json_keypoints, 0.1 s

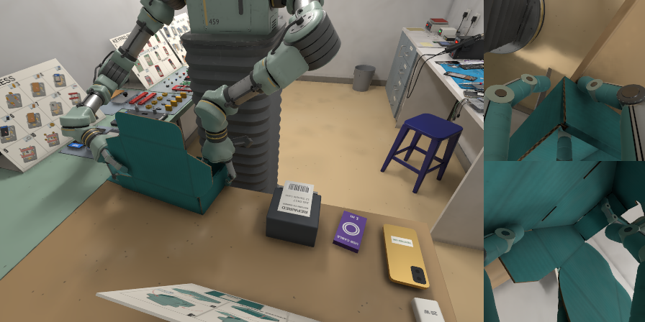R 501 -188 64, 17 88 -45, -21 48 85, 103, tips 0 -59 146, 52 30 147, -52 30 146. L 424 66 21, 0 0 -100, 49 87 0, 45, tips 0 26 146, 23 -13 147, -33 -19 146. Base. Camera 984 330 555, -75 -26 -61, -29 95 -4
{"right": {"points": [480.4, -293.4, 118.6, 514.2, -217.9, 12.0, 488.1, -158.7, 117.0], "thumb": [0.0, -59.1, 146.4], "index": [51.5, 29.8, 146.8], "middle": [-52.1, 30.2, 146.5]}, "left": {"points": [423.8, 66.2, 141.3, 439.9, 94.5, 21.3, 408.1, 38.0, 21.2], "thumb": [0.0, 26.5, 146.4], "index": [23.4, -13.4, 146.6], "middle": [-32.8, -18.7, 146.1]}, "base": [0.0, 0.0, 0.000]}

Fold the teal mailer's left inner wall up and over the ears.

{"right": {"points": [480.3, -294.2, 115.3, 514.9, -221.4, 4.5, 487.0, -157.3, 117.2], "thumb": [0.0, -72.4, 144.6], "index": [51.8, 30.1, 146.8], "middle": [-52.7, 30.3, 146.2]}, "left": {"points": [422.4, 68.4, 141.1, 437.0, 94.5, 21.2, 408.0, 42.9, 21.1], "thumb": [0.0, 22.0, 146.4], "index": [19.5, -11.5, 146.6], "middle": [-32.3, -18.6, 146.1]}}
